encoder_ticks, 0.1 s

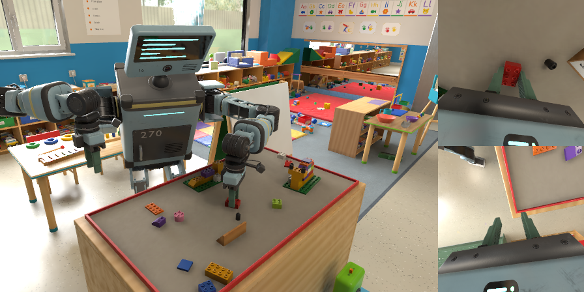R joints 151 58 -105 114 -71 94 -58, 449 -289 168, 1 0 -100, 92 39 0, 42. L joints 119 27 -91 81 89 -89 -77, 587 142 27, 1 0 -100, 75 -66 0, 31. Torso joints 366. Base. Camera 1383 -243 598, -85 35 -38, 37 93 2
3767,2712,852,3345,1240,3119,1383,42,3403,2351,1017,2970,3062,1039,1172,31,366,0,0,2048

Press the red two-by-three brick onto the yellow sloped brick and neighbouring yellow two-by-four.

3767,2712,852,3345,1240,3119,1383,42,3403,2351,1017,2970,3061,1039,1171,0,366,0,0,2048
